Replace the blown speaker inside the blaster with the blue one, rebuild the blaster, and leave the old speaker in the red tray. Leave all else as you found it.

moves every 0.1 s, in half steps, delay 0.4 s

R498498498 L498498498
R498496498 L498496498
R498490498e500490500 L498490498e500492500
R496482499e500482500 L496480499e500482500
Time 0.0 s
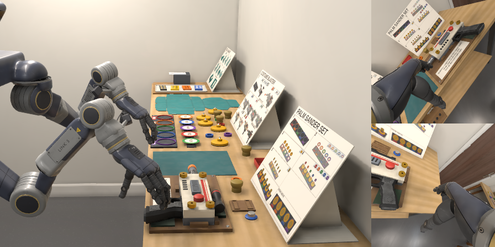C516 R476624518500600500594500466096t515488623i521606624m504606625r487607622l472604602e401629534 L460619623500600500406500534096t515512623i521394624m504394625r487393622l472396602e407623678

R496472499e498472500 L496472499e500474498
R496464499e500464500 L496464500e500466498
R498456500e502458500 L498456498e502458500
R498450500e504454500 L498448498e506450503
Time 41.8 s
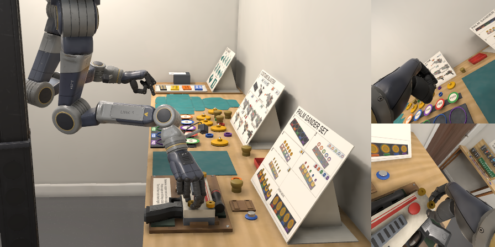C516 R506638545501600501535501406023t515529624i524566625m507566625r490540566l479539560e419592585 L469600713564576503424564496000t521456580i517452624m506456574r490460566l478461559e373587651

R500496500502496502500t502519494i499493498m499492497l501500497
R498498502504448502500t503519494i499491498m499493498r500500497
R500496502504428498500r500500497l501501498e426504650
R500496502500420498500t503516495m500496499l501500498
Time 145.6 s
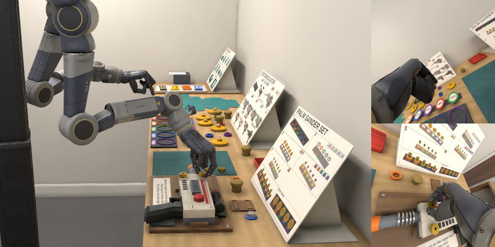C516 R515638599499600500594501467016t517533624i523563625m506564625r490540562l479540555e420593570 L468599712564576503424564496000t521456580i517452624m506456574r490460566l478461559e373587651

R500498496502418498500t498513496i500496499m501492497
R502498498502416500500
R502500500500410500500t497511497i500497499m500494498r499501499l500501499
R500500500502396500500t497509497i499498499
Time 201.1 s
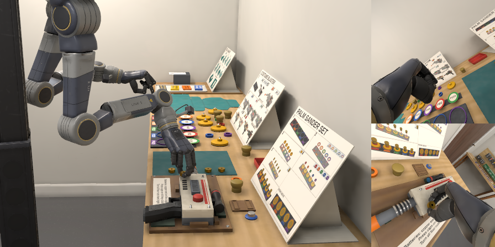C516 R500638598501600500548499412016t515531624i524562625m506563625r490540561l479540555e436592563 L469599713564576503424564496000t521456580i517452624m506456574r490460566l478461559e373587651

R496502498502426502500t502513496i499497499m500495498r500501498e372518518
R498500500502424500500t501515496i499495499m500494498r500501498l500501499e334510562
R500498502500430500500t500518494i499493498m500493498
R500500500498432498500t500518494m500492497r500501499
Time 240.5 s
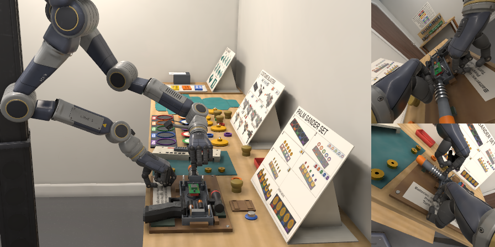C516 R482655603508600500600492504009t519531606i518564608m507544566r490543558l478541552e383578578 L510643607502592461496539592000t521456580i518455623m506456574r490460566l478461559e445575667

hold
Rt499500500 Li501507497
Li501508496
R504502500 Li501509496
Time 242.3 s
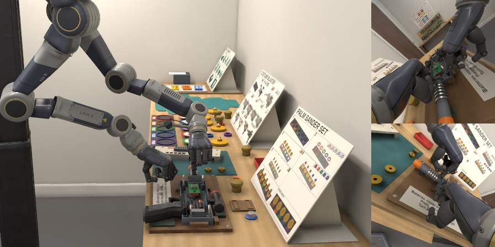C516 R485645602507600500600493504011t518529606i517565608m507544572r490541563l479539557e383578575 L510642608502593462496538593000t521456580i519460621m506456574r490460566l478461559e443577669

R574506454500500504500r500499501 L492416512496482500500i498492504e448532532
R546514468 L482400528494474500500i499496501
R520518484r500499501 L476398546492468498500
R504516494 L468406566492464498500i500498501
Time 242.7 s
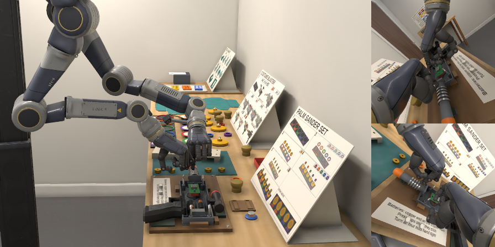C516 R502637591502600500600498504011t517529607i517565608m507544574r490541565l478539559e399588572 L509634609503593462492538592000t521456580i518457623m506456574r490460566l478461559e437581672

R500506500500500500500 L462418582492460498500i500498501
L460436596492456496500
R498500500 L458454604492452496500i499498501
L456470610492450496500
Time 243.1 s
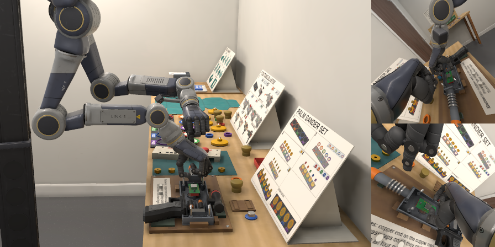C516 R509641587500600500600500504011t517529607i517565608m507543574r490540566l478539559e405590572 L505612618514591460472542586000t521456580i518455624m506456574r490460566l478461559e420589677

L452480614492450494500
R498500500 L452490614492450492500
L452498614494450492500
L452502614496450492500
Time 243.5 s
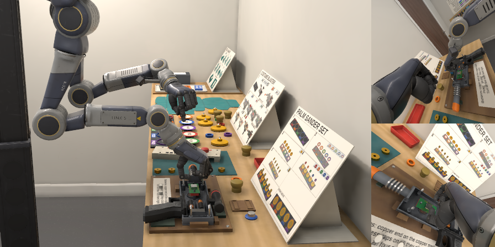C516 R509641587500600500600500504011t517529607i517565608m507543574r490540566l478539559e406590572 L498601637529588461448548571000t521456580i517453624m506456574r490460566l478461559e397593673

L454504614496452492500
L454504614496454492500
L454504614498454492500
L454502614500458492500
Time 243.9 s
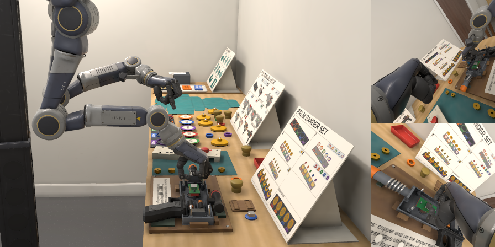C516 R509641587500600500600500504011t517529607i517565608m507543574r490540566l478539559e406590572 L488599666549583473428556541000t521456580i517453624m506456574r490460566l478461559e378591662

L454502612500462494500
L458502604500468494500
L462502590500476496500
L472502568500484498500
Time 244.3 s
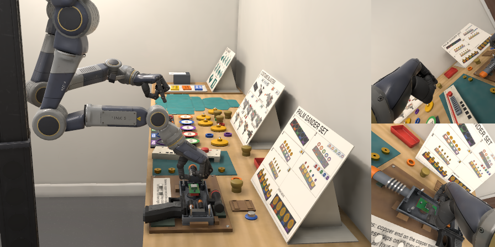C516 R509641587500600500600500504011t517529607i517565608m507543574r490540566l478539559e406590572 L479599688559580487422561516000t521456580i517453624m506456574r490460566l478461559e372587652

L482502542500490498500
L490500520
L496498506
L498498500
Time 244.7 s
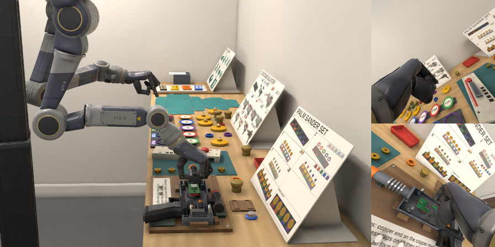C516 R509641587500600500600500504011t517529607i517565608m507543574r490540566l478539559e406590572 L471599710564577500423564499000t521456580i517453624m506456574r490460566l478461559e376588651

hold
hold
hold
hold
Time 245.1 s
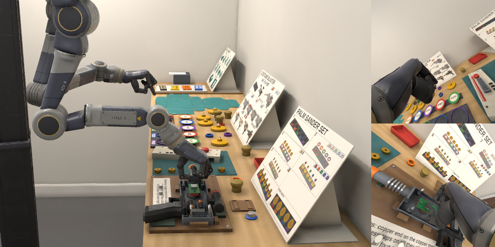C516 R509641587500600500600500504011t517529607i517565608m507543574r490540566l478539559e406590572 L470599715564577502423564497000t521456580i517453624m506456574r490460566l478461559e378589651

R496498500
R494496498
R494498498
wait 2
R498508500
R500516498
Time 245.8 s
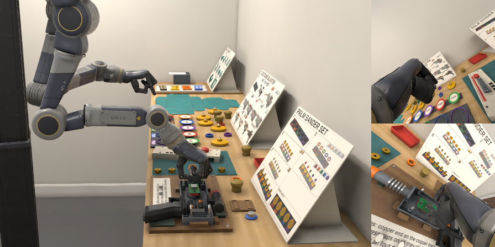C516 R508641587500600500600500504011t517529607i517565608m507543574r490540566l478539559e405590572 L470599714564577502423564497000t521456580i517453624m506456574r490460566l478461559e377589651

R500520498
R500520498
R498522498500498500500
R500520500t500504500i500496500
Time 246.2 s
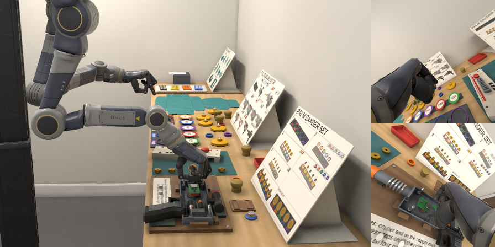C516 R508642587500600500600500504011t517529607i517565608m507543574r490540566l478539559e405590572 L470599714564577502423564497000t521456580i517453624m506456574r490460566l478461559e377589651

R498512500t500505500i500495500
hold
Rt500501500i500499500
Rt501500499i501498499
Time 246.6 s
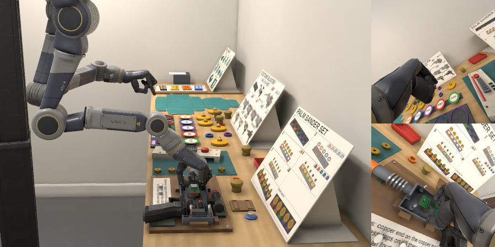C516 R508647586500600500600500505011t517529607i517565608m507543574r490540566l478539559e406590572 L470599714564577502423564497000t521456580i517453624m506456574r490460566l478461559e377589651

Rt501502497i501495497m500500497r500500497l501500498
Rt501504497i501494497
R500496498m500500497r500500497l501500497
R498492498t500506498i501494498m500500497r500500497
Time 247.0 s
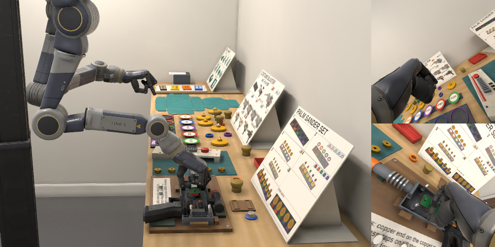C516 R509648587500600500600500505006t517532607i518562608m507543574r490540566l478539559e406590572 L470599714564577502423564497000t521456580i517453624m506456574r490460566l478461559e377589651

R498486500m500500497l501500498
R498480502m500500497r500500497l500500498
R496468508500498500500i501493497m500500497r500500497l500500498
R492462522500494500500
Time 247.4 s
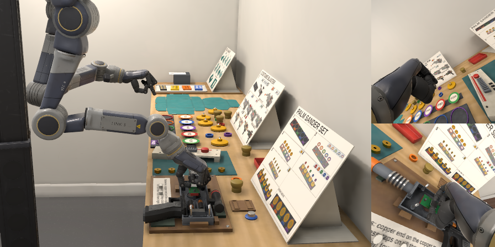C516 R509647586500600500600500505005t518532606i518561607m507544570r490540562l479539556e406590572 L470600714564577502423564497000t521456580i517453624m506456574r490460566l478461559e377589651

R484466554500488500500m500500497r500501497l500501498
R474478586500484500500
R470488604500480500500
R468496608500476500500m500501498r499501499l500501498
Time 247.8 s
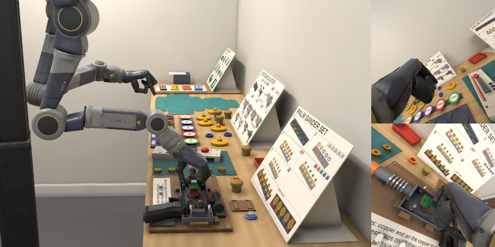C516 R508642588500600500600500506005t518532606i518561608m507544567r490540559l479539554e405590572 L470599714564577502423564497000t521456580i517453624m506456574r490460566l478461559e377589651

R468500608500474500500
R468500608502474500500
R468500610502472500500r500502499
R468500608502472500500
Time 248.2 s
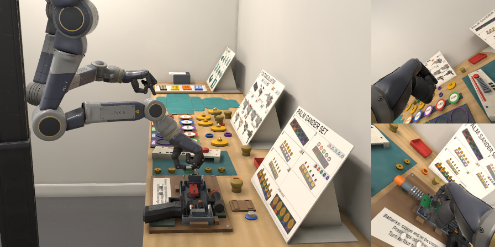C516 R502638610500600499598500522005t518532606i518561608m507544564r490541557l479541552e407590569 L470599715564577502423564497000t521456580i517453624m506456574r490460566l478461559e377589651

R468506608500474500500
R470514606500474500500
R472534594502476500500
R476554580502480502500
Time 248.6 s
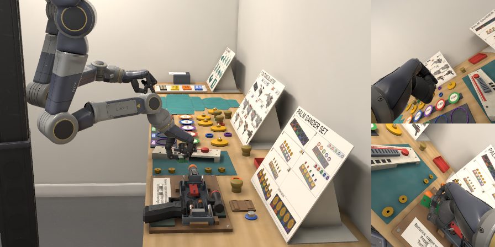C516 R495638634500600500591500541006t518532606i518561608m507545563r490543556l478541551e417593567 L470599714564577502423564497000t521456580i517453624m506456574r490460566l478461559e377589651

R484564552502486500500
R492562524502490500500
R494548506502494500500
R498530500
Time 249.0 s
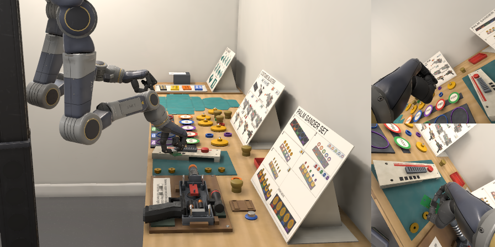C516 R490644653500600499583500555006t518532606i518561608m507545563r490543556l478541551e433593570 L470600715564577502423564497000t521456580i517453624m506456574r490460566l478461559e377589651

R498514498
Rt500504498i501495497
Rt500501499i500498499
Rt500499500i500501500
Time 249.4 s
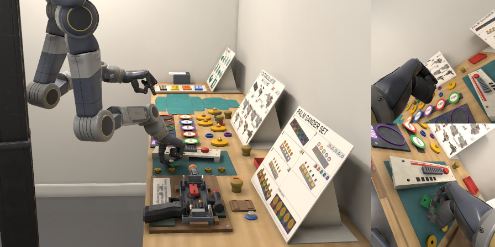C516 R489656658500600499579500561006t518532606i518561608m507545563r490543556l478541551e437593571 L470600715564577502423564497000t521456580i517453624m506456574r490460566l478461559e377588651

Rt500497500i500502500
Rt500496500i500504500
Rt500495501i500504500
Rt500497500i499504500m500500502r500499501l500499501
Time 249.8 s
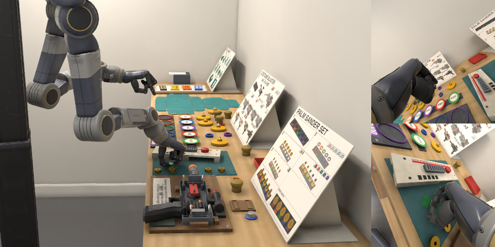C516 R489657658500600500579500561006t518532606i518561608m507545563r490543556l478541551e437593571 L470600715564577502423564497000t521456580i517453624m506456574r490460566l478461559e377588651

Rm500499503r500499502
hold
Rr500500502l501500502
Rr500500501
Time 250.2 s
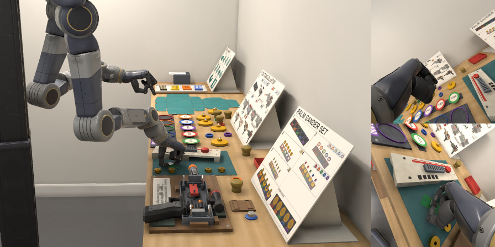C516 R489657658500600500580500561013t518527607i518565608m507545563r490543556l478541551e437593571 L470600715564577502423564497000t521456580i517453624m506456574r490460566l478461559e377588651

hold
Rm500500504r500499503l500500502
R498498498m500500506r500498503l500500503
R498490498m500500506r500498504
R498480498t499496500i499504500m500500505r500498503l500500503
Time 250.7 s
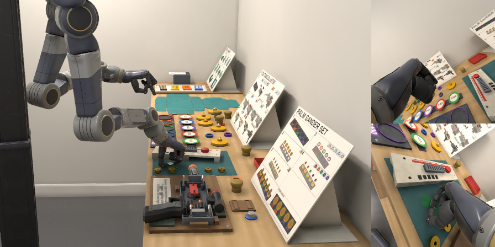C516 R489657658500600500580500561014t518527606i517567608m507544566r490542559l479540553e437593571 L470600715564577502423564497000t521456580i517453624m506456574r490460566l478461559e377588651

R500472498r500499503
R500462494500504500500r500500502
R504442478500510500500i500501500r500500502l500500501
R510426456500514500500r500501501
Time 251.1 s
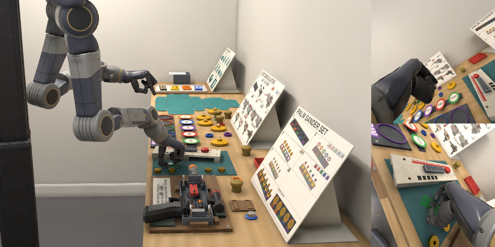C516 R489655658500600500580500561015t518526606i517568608m507543572r490540563l478540556e436593571 L470600715564577502423564497000t521456580i517453624m506456574r490460566l478461559e377588651

R518434428500518500500r500501501
R524454406500522500500l501499501
R528476394500524500500r500500501
R528490390498526500500
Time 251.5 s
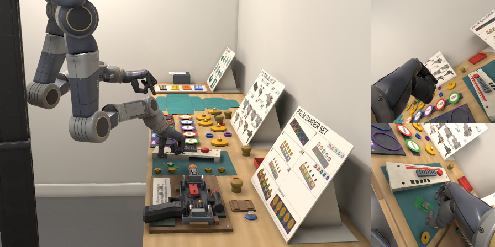C516 R490641652500600500584500554020t517523606i517571608m507543574r490540565l478540558e431593569 L470600715564577502423564497000t521456580i517453624m506456574r490460566l478461559e377588651

R528498388498528500500l500500501
R530500388500528500500e444488512
R530500390500528500500e456488518
R528500390498526500500
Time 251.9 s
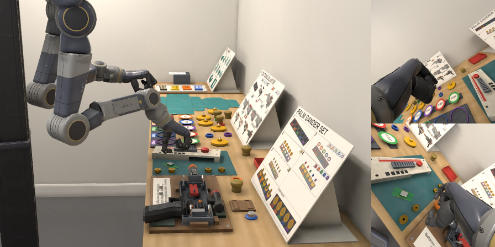C516 R496636632500600500592500540020t517523606i517571608m507543574r490540566l479539559e416592567 L470599714564577502423564497000t521456580i517453624m506456574r490460566l478461559e377589651

R528500392498524500500
R526504396500522500500
R522516410500518500500
R516528432498512500500
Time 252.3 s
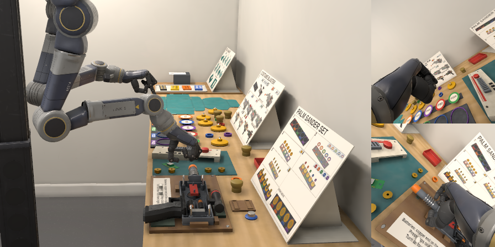C516 R503637608500600500598500520020t517523606i517571608m507543574r490540566l479539560e406590570 L470599715564577502423564497000t521456580i517453624m506456574r490460566l478461559e377588651

R510530462498508498500
R504524484
R498514496500502500500
hold
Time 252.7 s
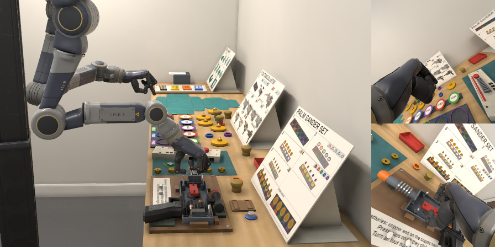C516 R508640588499600500600501507020t517523606i517571608m507543574r490540566l479539560e405590572 L470599714564577502423564497000t521456580i517453624m506456574r490460566l478461559e377588651

hold
hold
hold
hold
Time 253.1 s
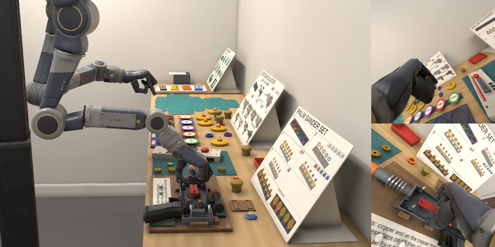C516 R508644587500600500600500504020t517523606i517571608m507543574r490540566l479540560e405590573 L470600714564577502423564497000t521456580i517453624m506456574r490460566l478461559e377588651

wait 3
R500516498
R502532498500498500500
R502532500
R500524500t500504500i500495500
Rt501505500i501495500
R498502498i501495500
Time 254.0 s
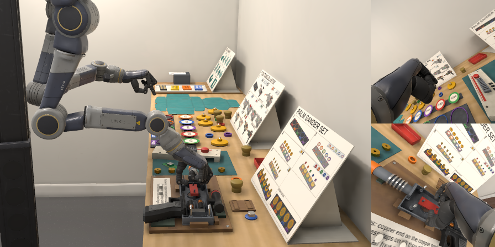C516 R509648587500600500600500505020t517523606i517571608m507543574r490540566l479540560e406590572 L470599714564577502423564497000t521456580i517453624m506456574r490460566l478461559e377588651

Ri501496500
Rt500502500i500497500
Rt500502500
R498500500t500499500i500498499
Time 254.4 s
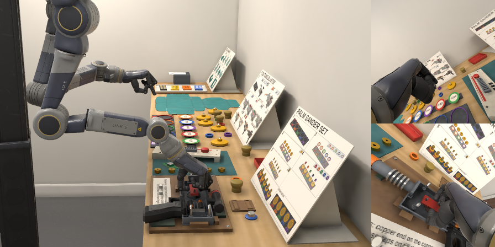C516 R509650587500600500600500505013t517527606i518566608m507543574r490540566l479540560e407590572 L470599714564577502423564497000t521456580i517453624m506456574r490460566l478461559e377588651

Rt500501499i501496498m500500499r500500498l500500499
Rt500504498i501494497m500500497r500500497l501500497
hold
Rt500506498i501493498m500500497r500500497
R498496498m500500497r500500497l500500498
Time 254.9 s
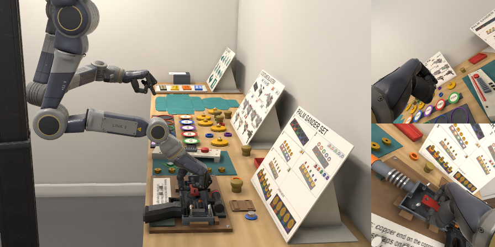C516 R509650587500600500600500505012t517527606i518564608m507543574r490540566l479540560e406590572 L470600714564577502423564497000t521456580i517453624m506456574r490460566l478461559e377588651

R500492498m500500497l500500498
R500488500m500500497r500500497l500500498
R498482500m500500497r500500497l500501498
R498480500
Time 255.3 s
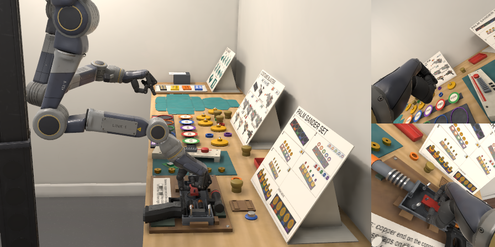C516 R509650587500600500600500505010t517529606i518563608m507543570r490540562l479540556e406590572 L470599714564577502423564497000t521456580i517453624m506456574r490460566l478461559e377588651

R498478502t500504498i501493497m500500497r500501497l500501498
R500468512500496498500i501494497m500500497l500501498
R502458530500492500500t500503498m500501498
R504466566500486500500r499501499l500501498
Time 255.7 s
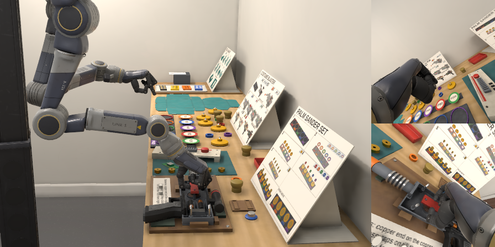C516 R509647587500600500600500505010t517529607i518564609m507544567r490540559l479540554e406590572 L470599714564577502423564497000t521456580i517453624m506456574r490460566l478461559e377588651

R508480602500480500500r499502499
R510490620500476500500
R510496624500472500500
R508498624502470500500
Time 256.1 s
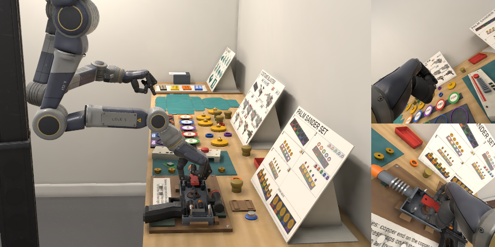C516 R510640594500600500599500511010t518529607i518564608m507544564r490541557l478542552e408591571 L470599714564577502423564497000t521456580i517453624m506456574r490460566l478461559e377588651

R508500622502470500500
R508502622500470500500
R508508622502470500500
R508528614502472500500
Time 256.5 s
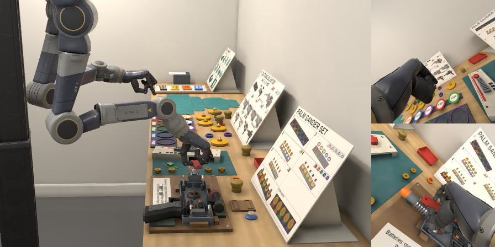C516 R512639621500600500595500531010t518529607i518564608m507544564r490542556l478542551e423593569 L470600715564577502423564497000t521456580i517453624m506456574r490460566l478461559e377588651

R506548600502474500500
R504564568502480500500
R502568536502486500500
R498554512
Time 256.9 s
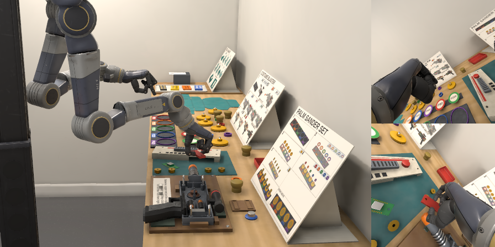C516 R514641645500600499587500549010t518529607i518564608m507544564r490542556l478542551e443592573 L470599714564577502423564497000t521456580i517453624m506456574r490460566l478461559e377588651

R498534500
R498516496502500498500
Rt500502499i501496498l500500501
R498500498t500501500i500499500
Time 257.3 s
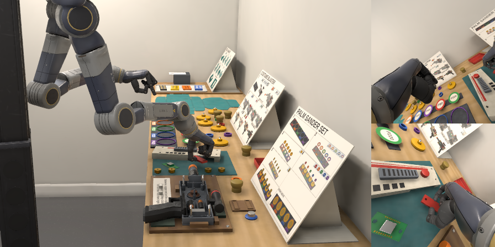C516 R515655658500600499579501561010t518529607i518564608m507544564r490542556l478542551e452589578 L470600715564577502423564497000t521456580i517453624m506456574r490460566l478461559e377588651

Rt500499500i500501500l500500499
Rt500497500i500502500l500500499
Rt500496500i500503500
Rt499495500i499504500
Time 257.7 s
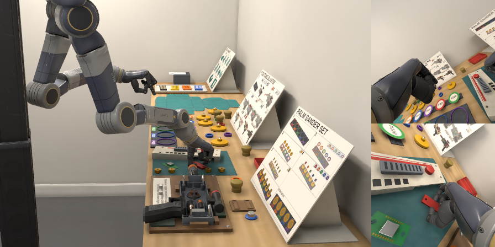C516 R515657658500600500579500561010t518529607i518564608m507544564r490542556l478542551e451589578 L470599714564577502423564497000t521456580i517453624m506456574r490460566l478461559e377588651

Rt499494500i499509500m500499505r500499502l500500501
Rt499496499i499509499m500499507r500498506l501499504
Ri499508499m500499507r500499505l501498507
Rm499500506r500499503l501498504
